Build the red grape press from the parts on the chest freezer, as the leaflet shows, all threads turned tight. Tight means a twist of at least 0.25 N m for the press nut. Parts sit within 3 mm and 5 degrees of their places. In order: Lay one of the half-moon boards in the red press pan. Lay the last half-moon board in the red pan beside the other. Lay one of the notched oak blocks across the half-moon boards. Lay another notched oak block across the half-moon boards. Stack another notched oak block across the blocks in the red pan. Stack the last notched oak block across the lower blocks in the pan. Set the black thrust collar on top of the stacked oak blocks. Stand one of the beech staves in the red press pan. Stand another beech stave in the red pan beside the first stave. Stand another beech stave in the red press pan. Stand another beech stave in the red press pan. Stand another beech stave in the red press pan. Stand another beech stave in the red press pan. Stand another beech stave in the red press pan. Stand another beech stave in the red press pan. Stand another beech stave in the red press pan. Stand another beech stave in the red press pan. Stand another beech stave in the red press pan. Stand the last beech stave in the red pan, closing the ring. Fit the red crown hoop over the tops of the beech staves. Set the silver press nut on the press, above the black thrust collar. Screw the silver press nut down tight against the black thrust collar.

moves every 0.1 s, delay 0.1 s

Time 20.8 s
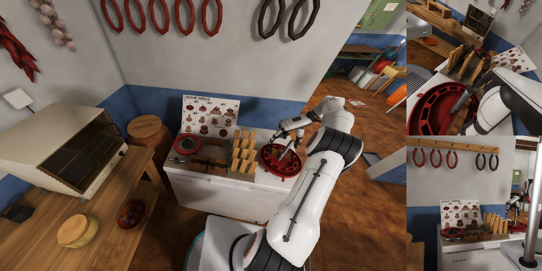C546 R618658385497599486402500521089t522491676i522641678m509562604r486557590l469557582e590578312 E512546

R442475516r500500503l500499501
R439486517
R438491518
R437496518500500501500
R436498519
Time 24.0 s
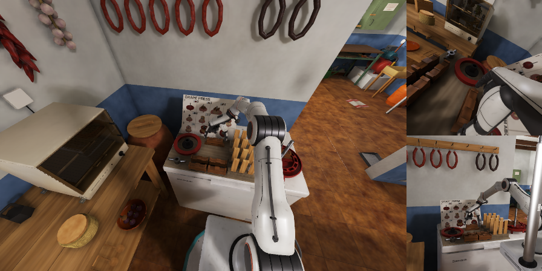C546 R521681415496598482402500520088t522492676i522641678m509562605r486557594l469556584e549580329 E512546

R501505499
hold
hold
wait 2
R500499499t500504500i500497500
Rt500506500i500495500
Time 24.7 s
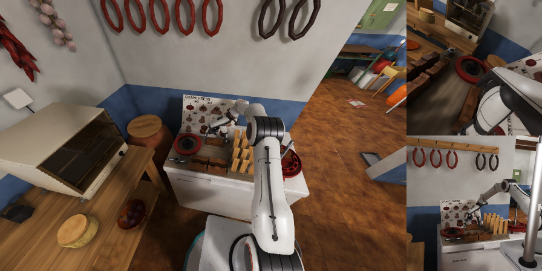C546 R521684415496598482402500520088t522492676i522641678m509562605r486557594l469556584e550581330 E512546

Ri500495500
Rt500505500i500495500
Rt500506500i500495500
Ri500495500
Rt500505500i499500500
Rt500507501i500493501r500500499l501500500
Rt500521501i501478501m500500496r500500496l501500497
Rt501534499i502463500m500499495l501501496
Rt501538498i502461499r500500496
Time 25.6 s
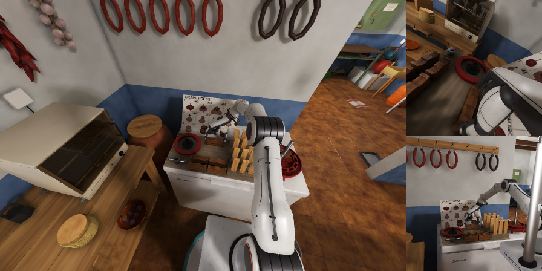C546 R521685415496598482402500520072t522504677i521632678m509562604r486557593l470556583e549581330 E512546

Rt501539497i502461498m500500495r500500496l501501496
Rm500500495r500500496
Rr500501496l501501497
Ri503461498m500500496r500501496l500501497
R501497499m500500496r500501496l500501497
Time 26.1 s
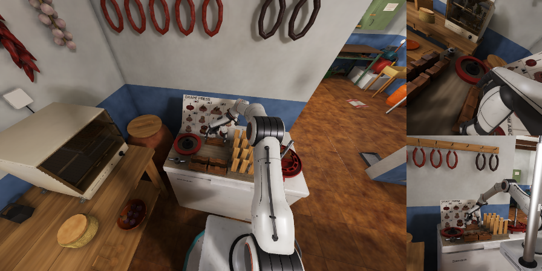C546 R521685415496598482402500520070t521504677i521631678m509561596r486557586l470557577e549581330 E512546

R501489499
R501478499m500501497r499501497l500501497
R500463499
R500450497
R502441493500503500500t502538497m500502498r500502498
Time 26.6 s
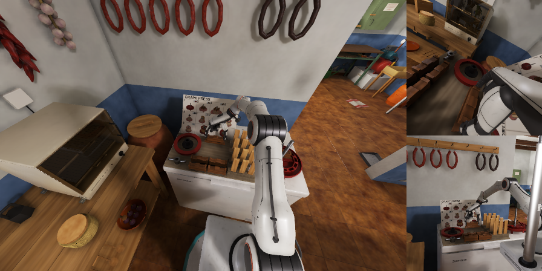C546 R521676415496598483402500520071t521504677i522631678m509562591r486558581l469559573e549577328 E512546

R505440486500507500500
R508450477499512500500
R509462470499516500500
R511471467499518501500
R514477464500521501500
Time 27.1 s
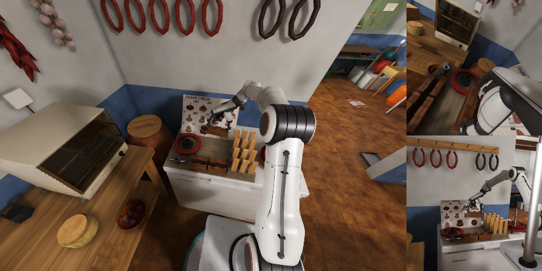C546 R524649406494598484407500537072t521504677i522631678m509564589r486560580l469559572e550557310 E512546

R516483462500523500500
R519487459499525500500
R521491458499528500500
R524495458500530500500
R527497458500532499500
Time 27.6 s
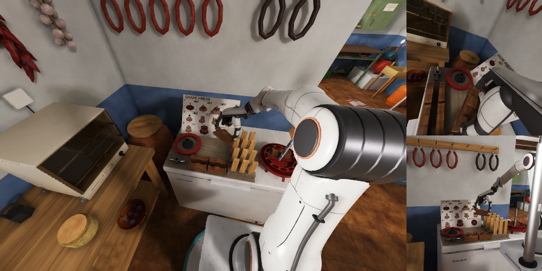C546 R532641386486598488434499575072t521504677i522631678m509564589r486560580l469559572e549538279 E512546

R530498460499534499500
R531498464499534499500t503538497i502461498r499501499
R532498468500532499500
R531498474499530498500
R530498479499528498500
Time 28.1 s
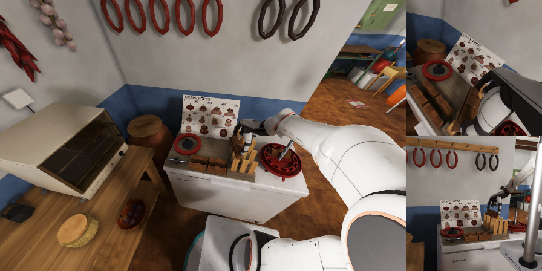C546 R548640367480598500492499600072t522504677i521631678m509564589r485561579l469559572e541534245 E512546

R529499484499526498500
R528499487499523498500
R528499490498522498500
R528498491498522498500
R528498494499522498500
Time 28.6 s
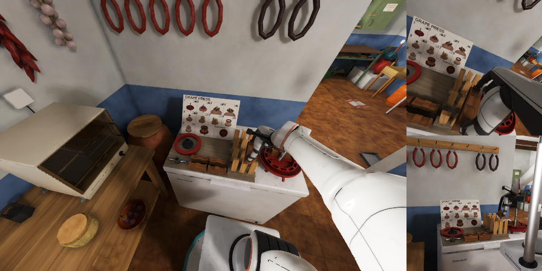C546 R563640358482598508540500592072t522504677i521631678m509564589r485561579l469559572e537537231 E512546

R529498495499522498500
R532499496499523499500
R535499498499524498500
R537499501499526498500
R543498504499530498500
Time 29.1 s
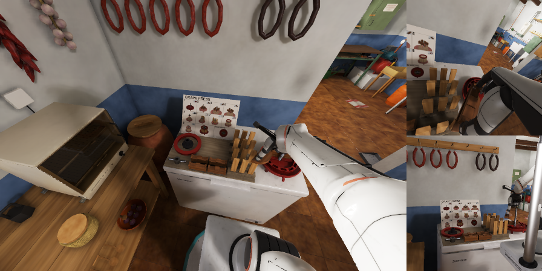C546 R579641355486598514575501566072t522504677i521631678m509564589r485561579l469559572e536537231 E512546

R550501507499533498500
R552506511499533498500
R553513514498533498500
R551524516498531498500
R545535517499527498500
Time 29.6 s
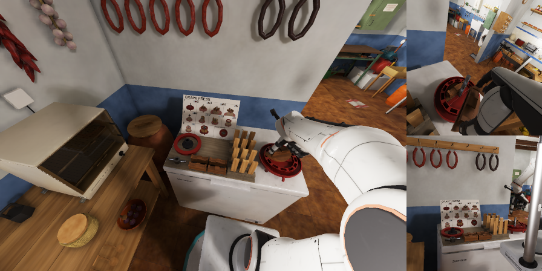C546 R605644359495598518599502513072t522504677i521631678m509564589r485561579l469559572e543534252 E512546

R533543513500520497500
R520544509500512497500
R510535504500506498500
R504524502
R501511501
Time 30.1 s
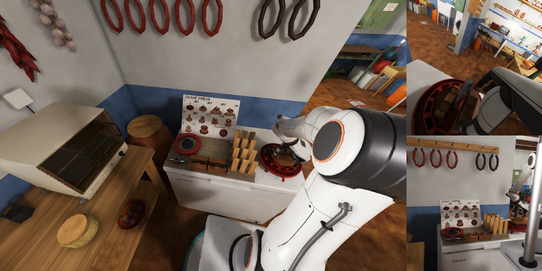C546 R620665364502599517598501480072t522504677i521631678m509564589r485561579l469559572e554539279 E512546

hold
hold
hold
hold
R500500501
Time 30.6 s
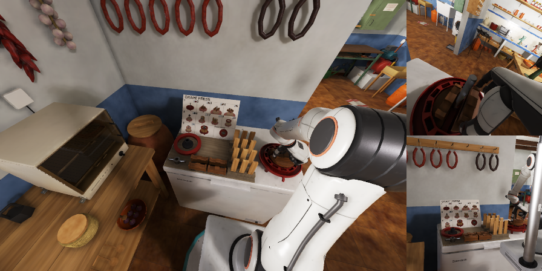C546 R621668364503598517598500480072t522504677i521631678m509564589r485561579l469559572e555540281 E512546

R500502503
R500503504499500501500
R500502503
R500501500
R500501499
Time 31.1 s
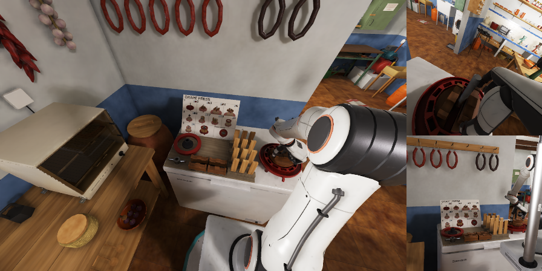C546 R621670366502599516598501480072t522504677i521631678m509564589r485561579l469559572e556541283 E512546

hold
R500501499t501538497r500501500
R499503499
R499505499
R500505498
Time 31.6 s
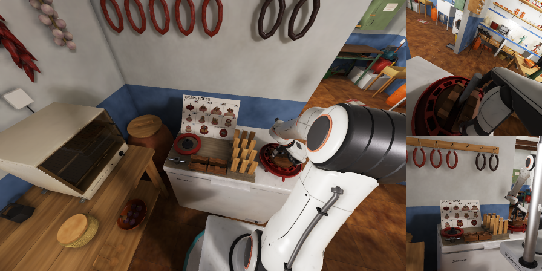C546 R621671366502599516598501480072t522504677i521631678m509564589r486561580l469559572e556541284 E512546

R500503496
R499503495
R499503497
R500505498
R500505498
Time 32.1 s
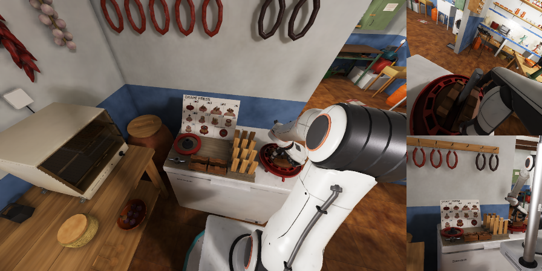C546 R621674365502599516598501480072t522504677i522631678m509564589r486561580l469559572e557541285 E512546

R500504499
R500504500
R500504501
R500504501
R500504500
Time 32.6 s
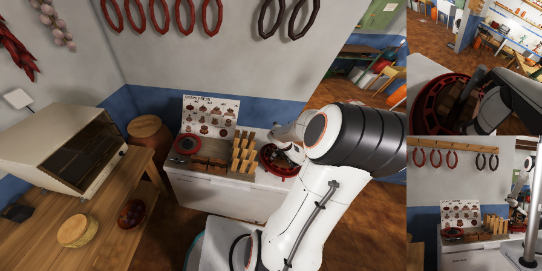C546 R621677366502599516598501480072t522504677i521631678m509564589r486561580l469559572e557543287 E512546

R500503499
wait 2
Rt500523500i501477501
Rt500504500i500496500
Rt500499500i500501500
Rt500499500i500501500
Rt500499500i500501500
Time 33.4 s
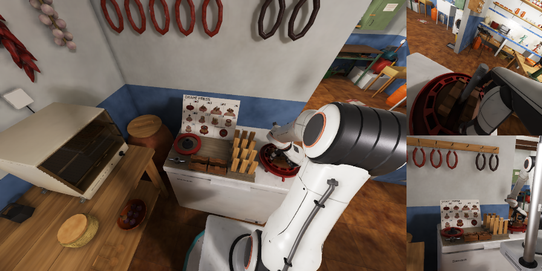C546 R621678366503599516598501480074t522502676i521632678m509564589r486561580l469559572e558543288 E512546

Rt500498500i500502500
Rt500491500i500507500m500499505r500498503l501498503
R500497499t500488500i501510500m500499508r500496505l500499505
R500490499t500492500i501507500m500499508r500497509l501496506
R500482499t500498500i500501500m500500509r500500506l501498507
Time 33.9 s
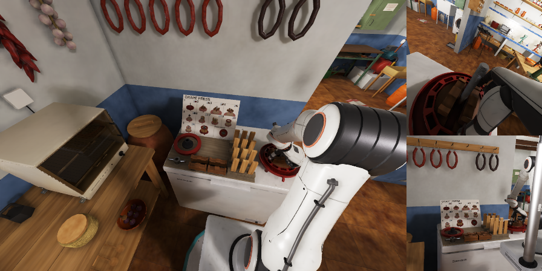C546 R621678366502599516598501480091t522491676i521643678m509563595r486558584l469558576e558543288 E512546

R500475499m500499508r500500504l501499506
R500473499m500499506r500500503
R499482499r500500503l501500503
Rm500500501r500500503
Rm500500501r500500503
